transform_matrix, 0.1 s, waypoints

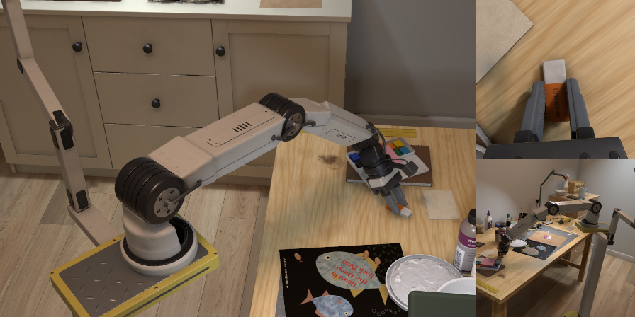R 722 -28 18, 13 -56 -82, -97 -23 0, 21. Camera -288 -844 1209, 44 64 -63, 80 -60 -5
matrix: 0.189 -0.974 0.127 0.722 -0.797 -0.228 -0.559 -0.028 0.574 0.004 -0.819 0.018; gripper: 0.021

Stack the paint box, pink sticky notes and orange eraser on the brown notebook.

matrix: 0.188 -0.974 0.129 0.722 -0.797 -0.228 -0.559 -0.028 0.574 0.002 -0.819 0.038; gripper: 0.000
